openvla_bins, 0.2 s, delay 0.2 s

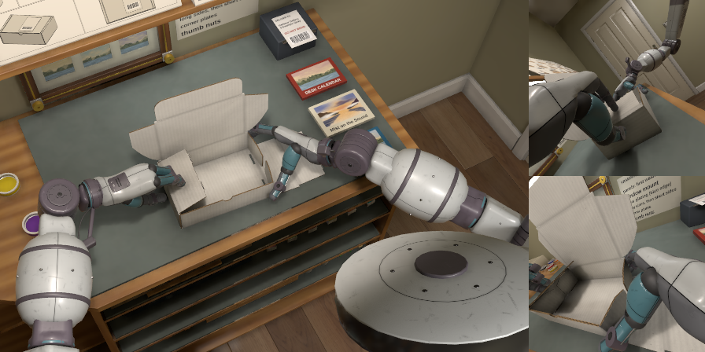R -21 -22 1653, -76 57 30, -41 -79 46, 119, tips 19 -31 141, 30 150 140, 6 144 147. L -215 31 1554, 52 11 85, -73 57 37, 23, tips 21 -28 153, 22 -88 155, 9 -54 93. Base. Camera 2261, 3 -52 -85

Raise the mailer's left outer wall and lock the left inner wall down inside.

128 128 128 128 128 128 255 128 128 128 128 128 128 128 128 128 130 130 132 118 104 142 49 128 128 128 128 128 128 128 128 128 128 128 128
